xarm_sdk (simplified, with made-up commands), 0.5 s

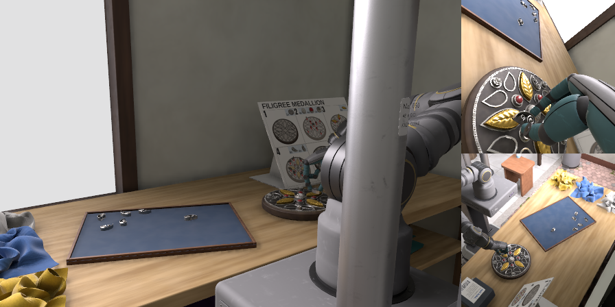R 428 -290 68, 2 1 -100, 78 63 3, 7, tips 13 25 105, 13 51 106, 6 37 59. Base. Camera -282 471 373, 80 -56 -21, -57 -82 0
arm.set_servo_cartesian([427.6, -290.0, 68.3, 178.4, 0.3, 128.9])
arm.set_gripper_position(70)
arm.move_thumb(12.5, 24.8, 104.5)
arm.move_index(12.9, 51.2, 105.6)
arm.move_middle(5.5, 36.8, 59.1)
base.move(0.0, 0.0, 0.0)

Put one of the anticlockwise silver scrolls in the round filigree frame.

arm.set_servo_cartesian([411.9, -313.0, 49.0, 178.7, 0.1, 132.1])
arm.set_gripper_position(0)
arm.move_thumb(12.6, 28.3, 103.8)
arm.move_index(12.9, 47.7, 104.7)
arm.move_middle(5.5, 36.7, 58.9)
base.move(0.2, -0.1, 0.0)
